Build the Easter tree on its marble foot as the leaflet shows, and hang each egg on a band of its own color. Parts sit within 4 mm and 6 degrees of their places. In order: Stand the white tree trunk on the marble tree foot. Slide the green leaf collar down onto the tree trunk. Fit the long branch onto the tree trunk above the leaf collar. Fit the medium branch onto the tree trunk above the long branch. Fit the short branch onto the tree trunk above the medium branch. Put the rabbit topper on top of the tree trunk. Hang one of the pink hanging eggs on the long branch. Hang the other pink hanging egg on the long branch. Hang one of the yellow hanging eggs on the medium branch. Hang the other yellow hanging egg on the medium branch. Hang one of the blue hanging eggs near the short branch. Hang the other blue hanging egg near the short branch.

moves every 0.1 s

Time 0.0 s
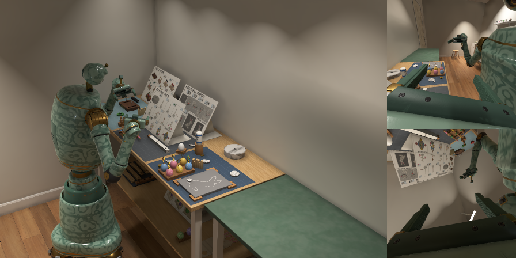C526 R421756826502509600400491503110e390816766 L394763917536507407408518466110e338821966

hold
L500499500
L500497498499501499500
L499494495498502499500e502498502
L499490492497503498500e503496505
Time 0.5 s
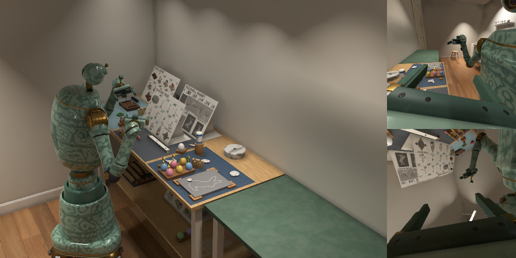C526 R421756826502509600400491503110e390816766 L394761916534505406407519467110e338820966

R499499500 L498486489496505497500e505494506
L497483487495506497500e507493507
L496479485493507498500e509492508
L495476483491508498500e510490508
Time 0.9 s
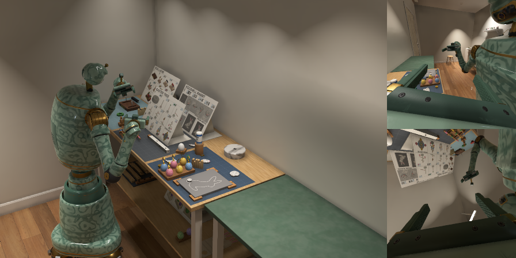C526 R421756826502509600400491503110e390816766 L394755912528499404406520473110e342817969

L494473482490509499500e510488509
L493470482489510500500e511486511
L493467483487510502500e512484512
L494465484485510503500e512483513
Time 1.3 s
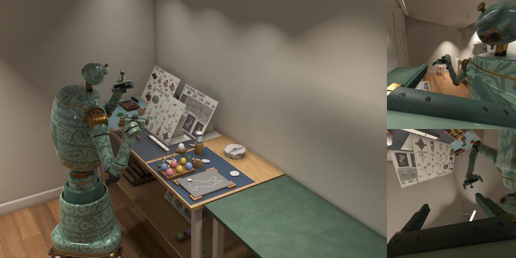C526 R421756826502509600400491503110e390816766 L391741903512481403403516484110e347810974

L495463486484509505500e511480513
L499462489483507508500e511478514
L505463492483506511500e510476515
L514467495484503515500e509473515
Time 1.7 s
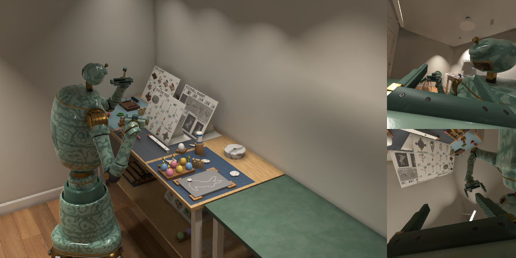C526 R421756826502509600400491503110e390816766 L392725897505459409400502493110e352800981

L524472496485499519500e507472515
L533479497486496523500e505471515
L542489500489492526500e503470514
L551501503492487529500e501469514
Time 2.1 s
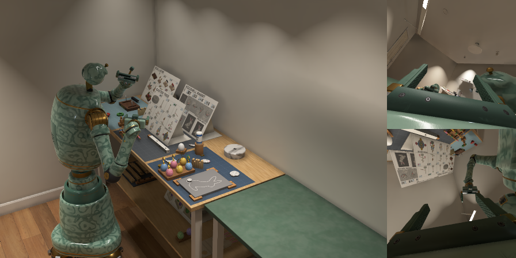C526 R421756826502509600400491503110e390816766 L406716896526447419406468490110e355787987

L557514508494483531500e499467514
L558524515498480531500e496466514
L554533523503476529500e493465513
L545536530508474526500e491465512
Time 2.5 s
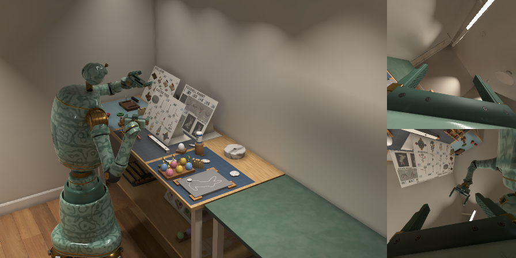C526 R421756826502509600400491503110e390816766 L431727903569465436435431468110e354773993

L534535536512474523500e489466511
L524535539516476522500e488467510
L514535542518478521500e487467507
L505535544520480521500e485471507
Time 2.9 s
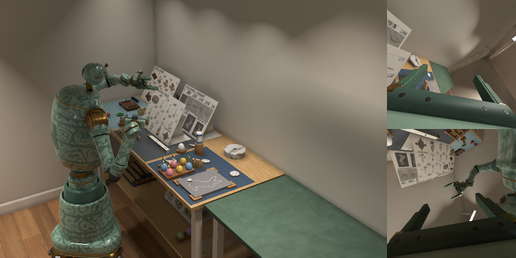C526 R421756826502509600400491503110e390816766 L442742921593503463477426436110e349760997

L497534544521482521500e485475506
L489532543520484522500
L483529541520487522500
L478526539519490521500
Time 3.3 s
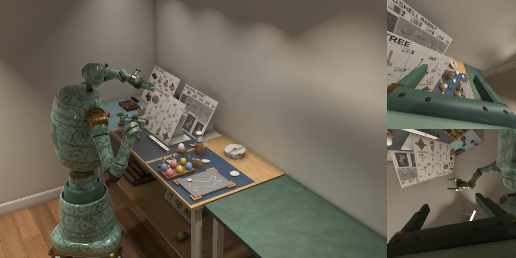C526 R421756826502509600400491503110e390816766 L437756940591540491515448416110e342750999

L475523536517492520500
L473520532516494520500
L472516527514496518500
L473512524512497517500
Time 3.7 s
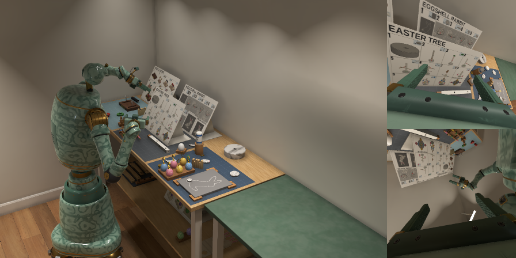C526 R421756826502509600400491503110e390816766 L425765954576564511534475409110e335745999

L475510520510498515500e490489500
Re500500500 L478508516508499513500e491490500
L481505512507500511500
L486504510505500509500
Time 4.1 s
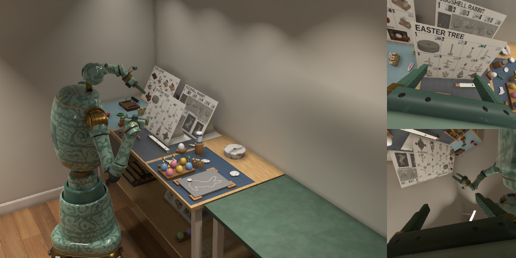C526 R421756826502509600400491503110e390816766 L416768961563575520538492408110e331741999

L490502507504500506500
L492501504502500504500
hold
hold
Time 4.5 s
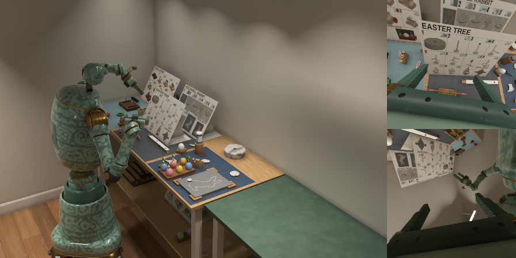C526 R421756826502509600400491503110e390816766 L412769964557579523538500408110e329740999

hold
R499499500
R498496502502498499500
R498492505504496498500e504499501
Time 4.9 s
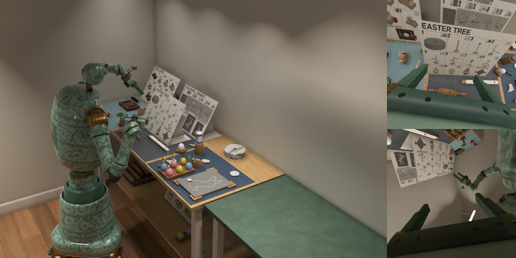C526 R421755826501508600400492502110e390816767 L412769964557579523538500408110e330740999

R497488507506494498500e506498500
R495483509508492497500e509497501
R494478511511490497500e512497503
R492474512513488497500e514496504
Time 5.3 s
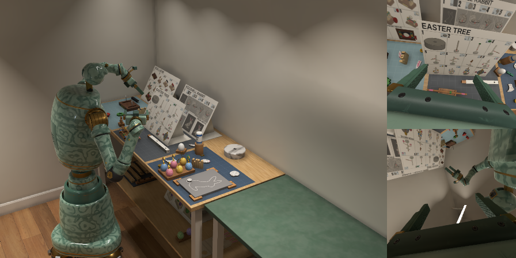C526 R419748830489496599401496489110e394815767 L412769964557579523539500408110e330740999

R492469512516487498500e516495505
R493464512518486501500e518494506
R494461510519485504500e520493506
R498459509520485507500e521492506
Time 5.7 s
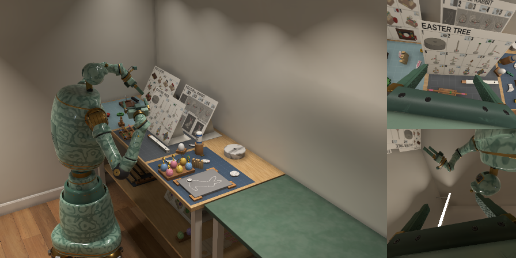C526 R416733835469472591405501468110e403811769 L412769964557579523539500408110e330740999

R504457508521485511500e521490507
R511456509520486516500e521489507
R521459512517488521500e521487507
R531464518514490526500e521486506
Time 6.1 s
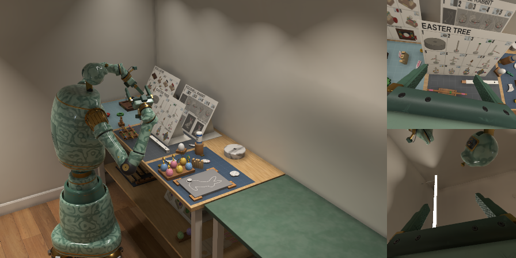C526 R421714840462440571415492447110e413806772 L412769964557579523539500408110e330740999

R542472526509492531500e520484505
R552484536503495534500e519483505
R559499545496499537500e518481504
R561516554489502538500e517480502
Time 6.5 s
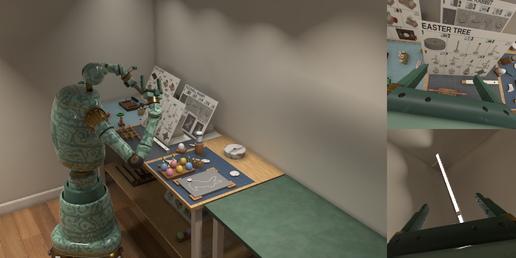C526 R442707856491425565433456440110e422798774 L412769964557579523539500408110e330740999

R555530557483504535500e516477501
R541535555478507529500e517471500
R524532548475510520500
R511532542469511512500e517459498
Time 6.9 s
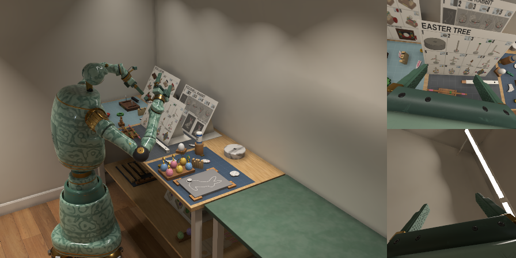C526 R459718877522445581454421459110e430786776 L412769964557579523539500408110e330741999

R505532530467512506500e513456495
R502538519464511503500e510456494
R501542508463511501500e506458492
R500545496462510499500
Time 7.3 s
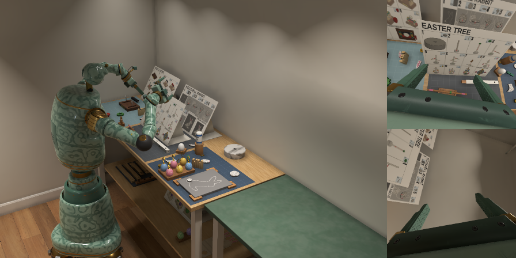C526 R462736889541498591458411517110e434769774 L412769964557579523539500408110e330740999

R500544485462509499500
R500541476464508499500e497466492
R500537469465506498500e495468492
R499532464466505498500e494472492
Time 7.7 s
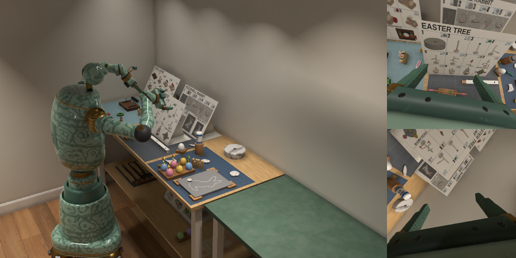C526 R462753882551538577459432561110e433754770 L412769964557579523538500408110e330740999

R498527462469504499500e493476493
R497521461471503499500e493479495
R496517462474502499500e493482496
R496513465477502500500e494485495
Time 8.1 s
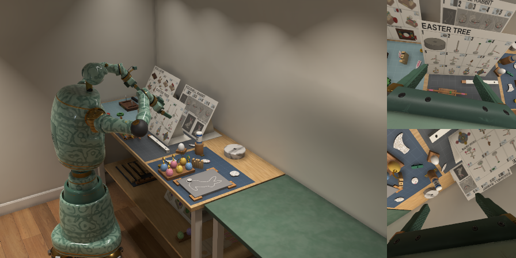C526 R461764865556566550461468586110e429745766 L412769964557579523538500408110e330740999

R497509469480501501500e495488496
R497506474484501501500e495490497 Le499499500
R496504479487501500500e496492498
R497503485491500500500e496493498
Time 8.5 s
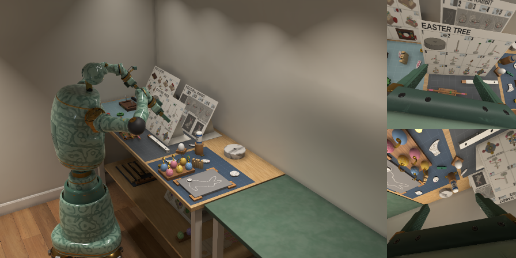C526 R460769850557577528462495592110e427741764 L412769963557579523538500408110e330740999

R499501491494500500500e498495500 L500499500
hold
R499500499
hold
hold
